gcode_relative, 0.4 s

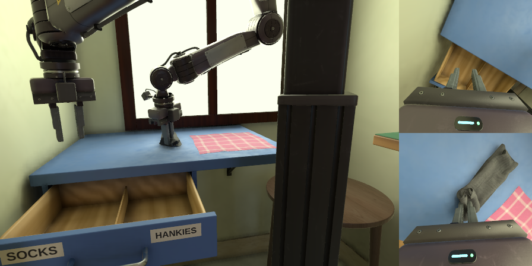R 321 -132 760, 5 -18 -98, -13 -98 17, 8. L 362 179 842, 8 -5 -100, -45 -89 1, 30. Base. Camera -121 486 941, 45 -87 -21, -89 -46 -3

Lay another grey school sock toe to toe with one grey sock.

T1 G91 G1 X0.6 Y-12.1 Z24.7 A8.5 B-2.9 C4.5 S6.4
T2 G91 G1 X0.3 Y-0.2 Z-0.1
